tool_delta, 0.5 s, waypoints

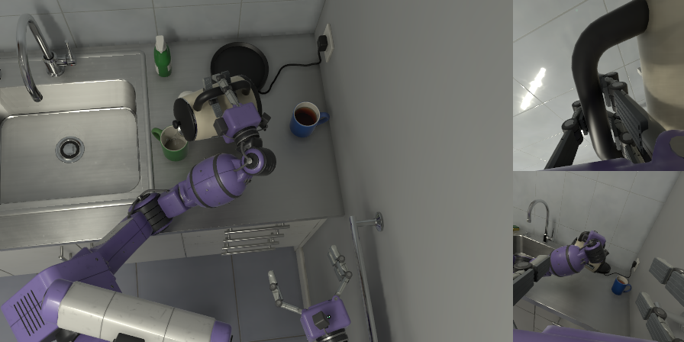R 201 1237 198, -33 11 94, 94 -8 34, 128. L 12 1334 676, -43 1 90, -19 98 -11, 12. Camera 1621, 8 95 31, 100 -8 0

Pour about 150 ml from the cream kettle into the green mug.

R500499499500500500500 L490494499499500493488
